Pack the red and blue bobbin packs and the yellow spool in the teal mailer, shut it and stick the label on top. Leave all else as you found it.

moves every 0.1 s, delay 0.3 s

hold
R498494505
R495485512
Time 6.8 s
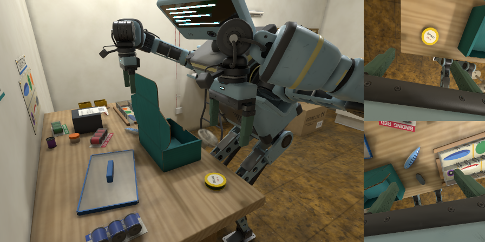C524 R446551457501600500458500591110e450507533 L528554363501600501458500591110e598526348

R493479516
R493480516
R496487510
R498495504
hold
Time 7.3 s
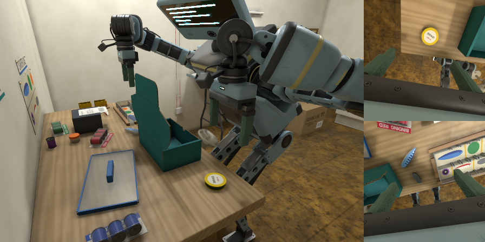C524 R444544463501600500458500591110e450505537 L528554363501600501458500591110e598526348

R500500500
hold
B499502501
B497508503
B494515506
B491522509
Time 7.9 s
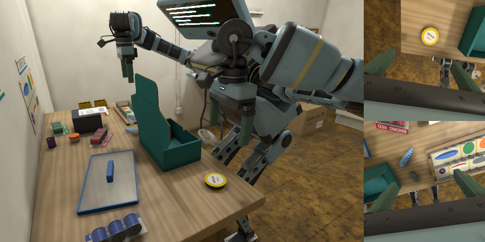C524 R443542464501600500458500591110e451504538 L528554363501600501458500591110e598526348

B488528512
B486531513
B486533514
B486532514
R499500500 B487530513
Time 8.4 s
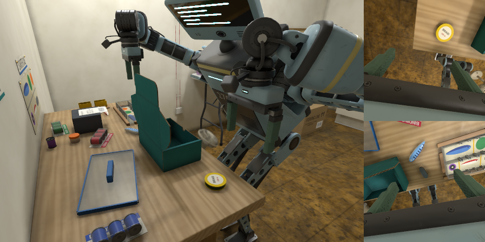C524 R454542451501600500455500589110e459504525 L543554353501600501454500589110e613526340

B489526511
B492520508
B495513505
hold
hold
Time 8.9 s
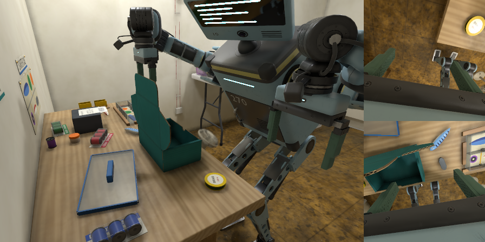C524 R469542434500600500451500587110e470504509 L562554341501600501451499587110e632526332

hold
hold
hold
hold
hold
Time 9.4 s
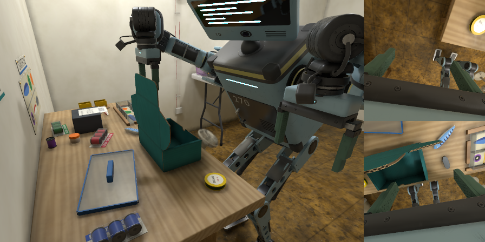C524 R470542434501600500451500587110e471504508 L563554340501600501450500587110e634526331

R492499508499495501460 L486504499499500501460
R482498516498490502460 L470508497499500503460
R472499523496486502460 L456511495498500504464
R467501526496484502473 L449513494497499504500
R462505527496482503500e496511528 L446514494497499505500
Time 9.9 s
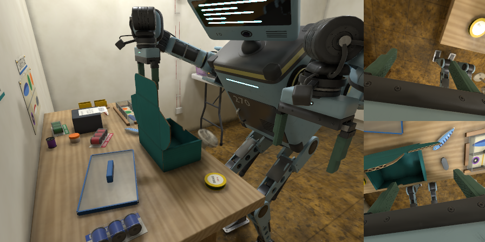C524 R466542437499600498445501583095e470505512 L557556339499600500450500587089e630525330

R459509525496482503500e497513527 L446515494497500505500
R458514521495482503500e496516521 L446515493497500505500
R458518515495482502500e496517514 L445514493497499505500
R460521506495482503500 L445514494497499506500
R463523498495482503500 L445514494497500506500
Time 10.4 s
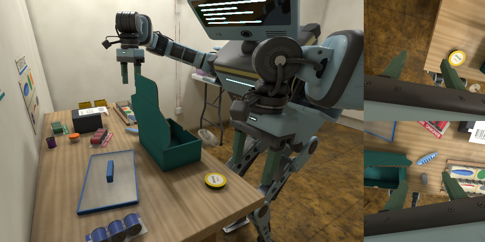C524 R446545449497599489421504561068e468512526 L529563335492599495449500586067e609521328

R468526491495482503500 L445514493497500506500
R472527485495482504500 L445514493497499505500
R476529481495482504500 L445514493497499505500
R479532478495482504500 L445513493497499506500
R482535477495483503500e497516479 L446513493497499506500
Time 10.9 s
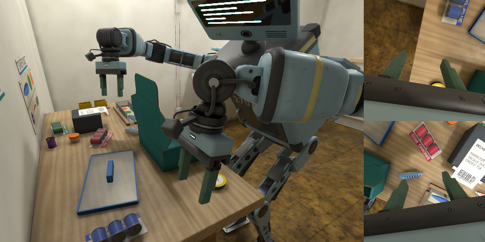C524 R427558447498598478405505531068e465522524 L500571330483598489448500585067e585522332

R485535478496484503500 L449512494497500505500
R488529482497487503500 L459510495497500504500
R492522488497491502500 L471507496498500503500
R496510494498495501500 L485503497
hold
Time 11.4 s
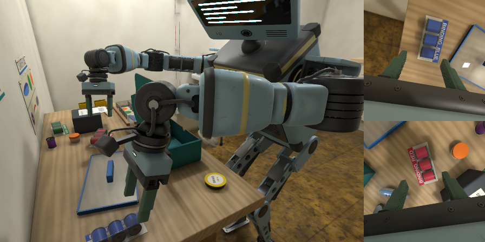C524 R418576436501596471400501501068e464531513 L473578327476596485447500585067e563527342

hold
hold
R501512496
R502523492
R503527491
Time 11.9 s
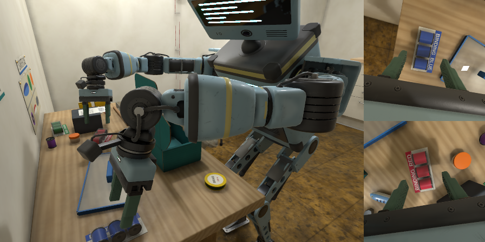C524 R417578434501595469400500497068e464533511 L469579326474595484447500585067e560528344

R502524492
R501520494
R501516495500501500500
R500508497
hold
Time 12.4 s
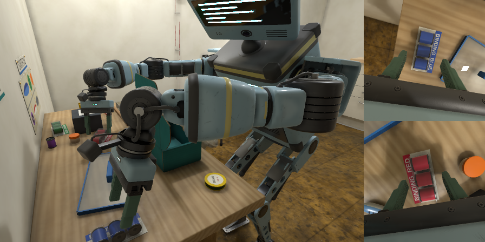C524 R418591430501595469400500497068e464539508 L469579326474595484447500585067e560528344

hold
hold
R500500500500500500466
hold
hold
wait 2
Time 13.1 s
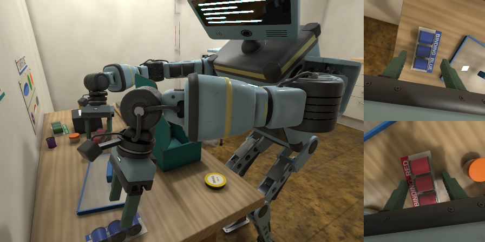C524 R418593430501595469400500498060e465541507 L469579326474595484447500585067e560528344

hold
R500500500500500500494
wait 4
R500488500
R500474500e500484501
R501460500
R502454501501502500500
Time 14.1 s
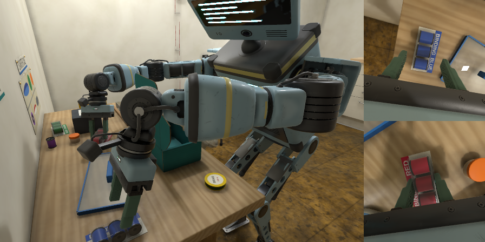C524 R418593430501595469400500498038e465541507 L469579326474595484447500585067e560528344

R503455504502508500500
R507463509504515500500
R514469519505518500500
R521474529504517500500e501481535 Le500500500
R527480536503515499500e503484544
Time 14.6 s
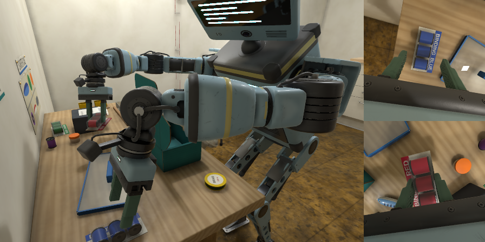C524 R419571431498596471400500506038e465528509 L469579326474595484447500585067e560529344

R532486539503514498500
R536491539502513498500
R539492536502512499500
R542494532503512499500e510495537
R546494526503513499500e510492528 Le500496501
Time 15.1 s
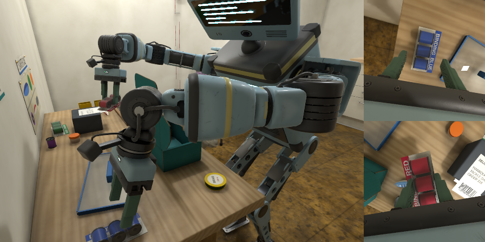C524 R430560446491597478406499533038e465522526 L469579326474595484447500585067e560528344

R549495513503515499500e506492513
R550496499503516499500e502489498
R547500483503516499500e497487479
R542502470502515499500e494487465
R536505462501514499500e494488455
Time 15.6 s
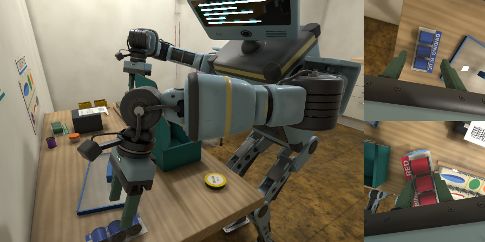C524 R453557461487598485417497555038e469519543 L469578326474595484447500585067e560527344

R531508457499513499500e496490451
R527510455498511499500e498493451
R525512454498510500500e500496451
R523513455498510499500e503498451
R521514457498509499500
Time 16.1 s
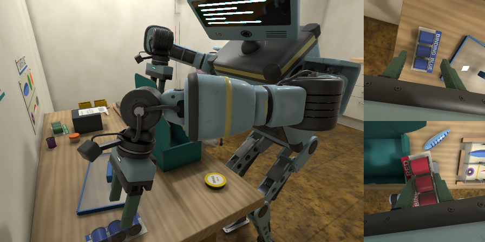C524 R476559443485599492436496577038e468512519 L469579326474595484447500585067e560528344

R516511466498506499500
R511508477498504499500
R505504488
hold
hold
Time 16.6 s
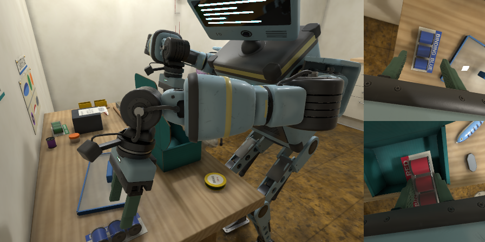C524 R487565422485599492449499586038e470512498 L469579326474595484447500585067e560528344

hold
hold
R493506497498500504500
R486511493496501507500
R483515492496501508500
R484517493496500508500
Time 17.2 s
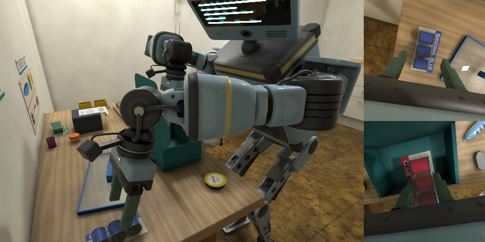C524 R488566421485599491450500586038e470513497 L469579326474595484447500585067e560528344

R490523495497500505500e498508499
R496527498e498511497
R499529500e497514498
R500529500e497514498
R500525500
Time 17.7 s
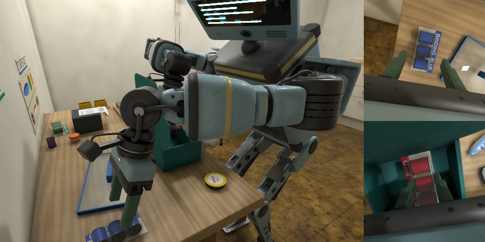C524 R481575417474595485450500587038e469516497 L469579326474595484447500585067e560528344

R500520500
R500516500
R500512500
R500506500
hold
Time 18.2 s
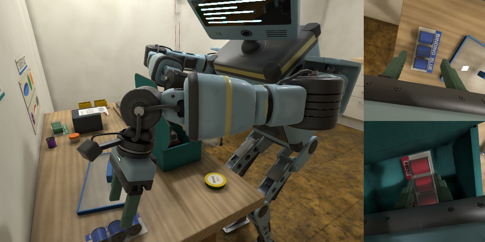C524 R481589417474595485450500587038e468524496 L469579326474595484447500585067e560527344

hold
R501500500500500500516
hold
R500500500
hold
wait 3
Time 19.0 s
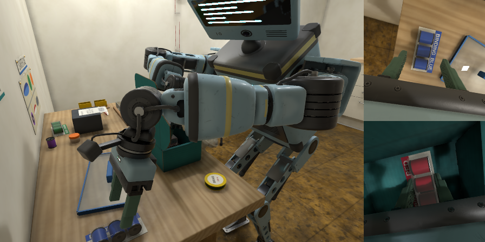C524 R481592417474595485450500587038e468525495 L469579326474595484447500585067e560527344

hold
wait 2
R500498500
R500488500
R501476501
R505464503e503479505
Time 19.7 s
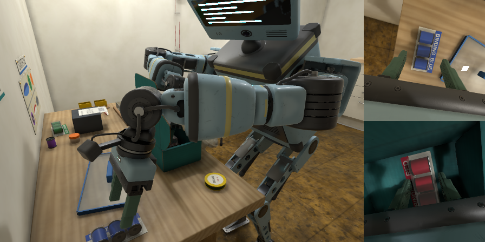C524 R481592417474595485450500587054e468525495 L469579326474595484447500585067e560527344

R509457506e505474505
R506456513e504475512
R500460521e502478522
R490471533
R481481542
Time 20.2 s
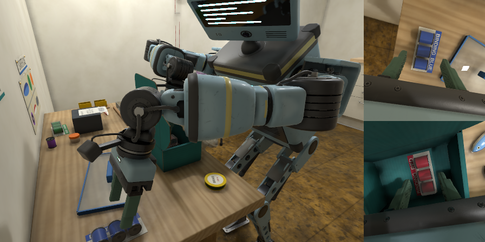C524 R483573420473595485450500587054e469514499 L469579326474595484447500585067e560528344

R476485546
R475486547 L499502500
R475486547e505500552 L497511498
R476485547 L494522496
R476485545 L493526495500499500500
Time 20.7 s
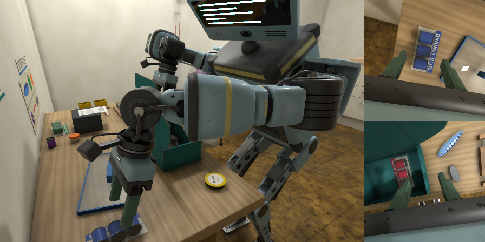C524 R473561441473595484450501587054e468512524 L469579326474595484447500585067e560528344

R478487543 L493525495
R482490534 L494520496
R487493524 L496516498
R493496512 L497508498
R498498504
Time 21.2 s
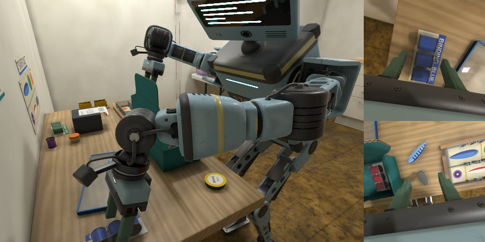C524 R461554464474595484450501587054e472515548 L466591323474595484446500584067e556535347

hold
hold
L500500500499500500466
hold
hold
hold
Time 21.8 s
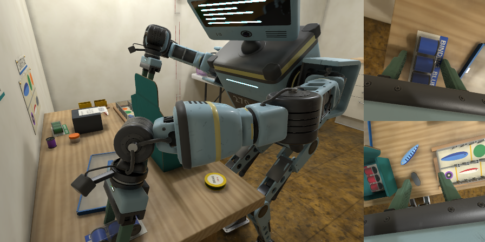C524 R459553467473595484450500587054e473516551 L465593323474595484446500584067e555536347

L500501500
hold
L500501500500500500494
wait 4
L500488500
L500474500
L502459501e503478499
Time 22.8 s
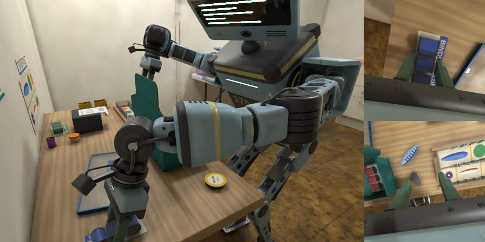C524 R459553467473595485450500587054e473516550 L465593323474595483446500584038e555536347

L506454504e508475497
Re500500500 L518458511500502500500e521475487
L530468518500503500500e533480478
L539473520e540483476
L543474521501501499500e540485479
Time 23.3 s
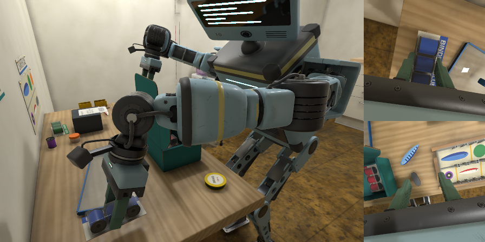C524 R459553467473595485450500587054e473516550 L467576324474595483447500585037e559525345

L546477519501500498500e538485483
L547477518501499497500
L548481520501498496500
L547483524501498497500
L544488531500499497500e526491494
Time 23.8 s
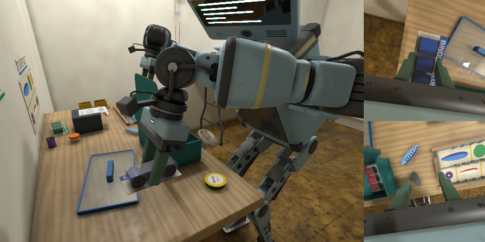C524 R459553467474595485450500587054e473516550 L489561335474595483449501586037e580517335

L539492537e520491497
L532495544e510492500
L526498549501501499500e502492502
L516501553501502500500
L508505555501502500500
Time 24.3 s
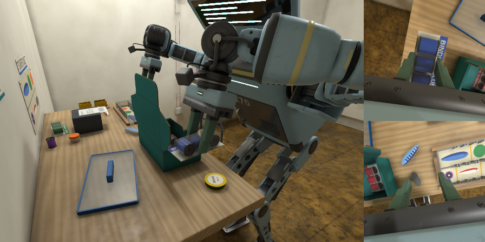C524 R459553467473595485450500587054e473516550 L511554352478596482447504585037e593513332

L498509554501502500500
L489512553501502501500e463491518
Re501497500 L481515550501501502500e459492522
L475515546e457496524
L471516542501500502500e457500527
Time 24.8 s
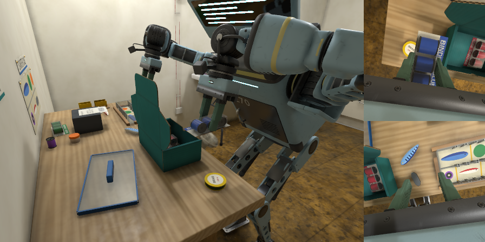C524 R459553467473595485450500587054e473516550 L516555377477596483449503586037e585509335

L469517539501500502500e460503528
L474514531e469504523
L480510522e478503518
L489505512501500501500e489503509
L496502504
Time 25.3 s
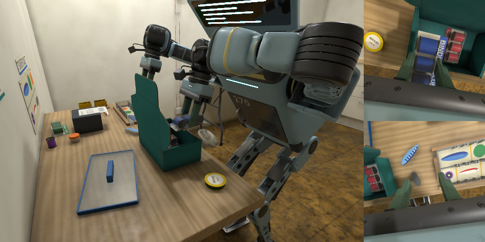C524 R459553467473595485450500587054e473515551 L501564401475595484450501586037e562508349

L500500500500500501500
hold
L500500499
L494505496
L486512492
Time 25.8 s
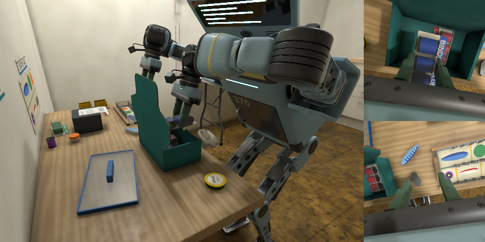C524 R459553467473595485450500587054e473515551 L496567407473595484450500586037e556509354

L485519492
L488525494
L494529496
L498532499e496515498
L500533500e496514499
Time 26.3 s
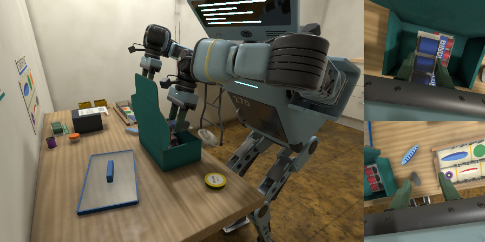C524 R459553467473595485450500587054e473515551 L491573404474595484449500586037e553514353

L501529500e496513500
L501522500e497510500
R500500500 L502518500
L501512500
L500505500
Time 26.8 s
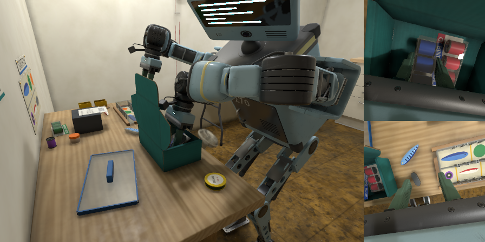C524 R459553467473595485450500587054e473515551 L489587403473595484449500586038e551520353

hold
hold
L500501500500501499516
hold
hold
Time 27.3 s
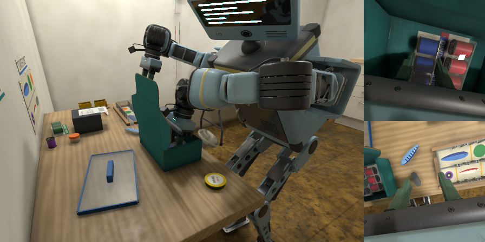C524 R459553467473595485450500587054e473515551 L490592403473595484449500586038e551522353

hold
hold
hold
L500500500
L500492500
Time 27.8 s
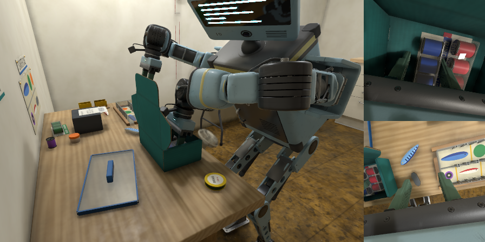C524 R459553467473595485450500587054e473515551 L490592403473595484450500587054e551523353

L501480500
L504467501500499500500
L508458503
L513457500500498500500e513475496
L517461493501497499500e517477493
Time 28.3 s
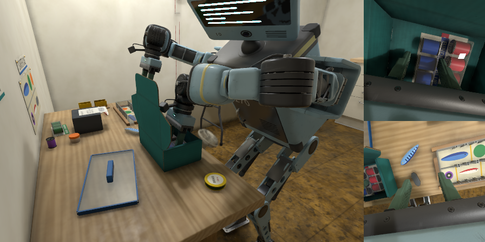C524 R459553467473595485450500587054e473515551 L491584403473595484450500587054e552519353

L522474478501494498500e525486483
L527489463502491497500e533496474
L529499455503488497500
L529503454503487497500
L529508457503486496500
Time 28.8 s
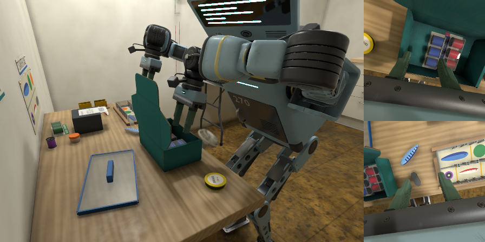C524 R459553467473595484450500587054e473515551 L500568398476596484444500583054e560510349

L529512459504484495500e537510479
L527518464504483495500
L523522471503483496500
L517522481503487496500
L510517488502490497500
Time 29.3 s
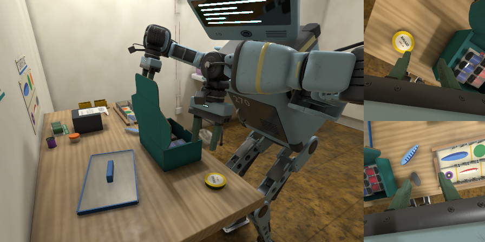C524 R459553467473595484450500587054e473515551 L516571375486598486424499565054e581515335

L505510493
L502504498500498500500
hold
hold
hold
